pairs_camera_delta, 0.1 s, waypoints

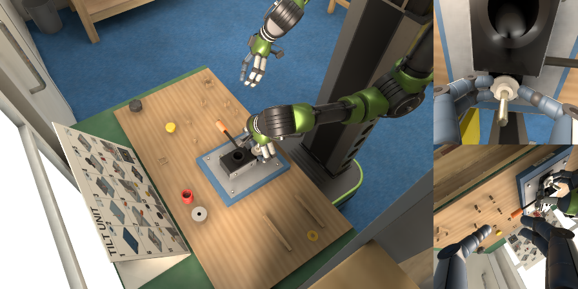R 99 -217 1023, -37 86 33, 29 45 -84, 48, tips 0 -33 146, 12 32 147, -12 32 147. L 132 24 991, 5 58 81, -53 -67 51, 32, tips 0 25 129, 12 -25 130, -12 -24 130. Base. Camera 886, -4 -55 -83

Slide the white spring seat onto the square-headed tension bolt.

R: position x=+0 y=+3 z=-2 rotation rx=-2.6 ry=+2.4 rz=+0.3 grip=+1 thumb thumb_x=+0 thumb_y=+0 thumb_z=+0 index index_x=+0 index_y=+0 index_z=+0 middle middle_x=+0 middle_y=+0 middle_z=+0 | L: position x=+0 y=+0 z=+0 grip=+4 thumb thumb_x=+0 thumb_y=+2 thumb_z=+0 index index_x=+0 index_y=-2 index_z=+0 middle middle_x=+0 middle_y=-2 middle_z=+0 | base forward=+0 left=+0 turn_left=+0.0
